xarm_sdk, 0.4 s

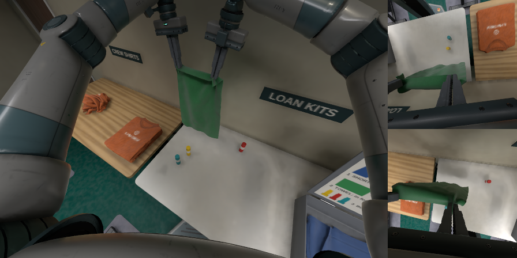R 665 -13 562, 6 14 -99, -39 -91 -15, 5. L 739 156 563, -6 -14 -99, 40 90 -16, 4. Base. Head 7 49. Camera 136 10 820, 65 8 -76, 12 -99 0
right.set_servo_cartesian([665.1, -13.0, 561.7, -171.3, 0.0, -23.2])
right.set_gripper_position(30)
left.set_servo_cartesian([739.2, 156.0, 563.4, -171.0, -0.1, 156.3])
left.set_gripper_position(30)
base.move(0.0, 0.0, 0.0)
head.move(6.9, 48.8)

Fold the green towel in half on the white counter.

right.set_servo_cartesian([665.0, -13.9, 560.7, -171.7, 0.0, -23.5])
right.set_gripper_position(0)
left.set_servo_cartesian([740.1, 157.8, 562.6, -171.3, -0.1, 156.6])
left.set_gripper_position(0)
head.move(6.9, 48.7)
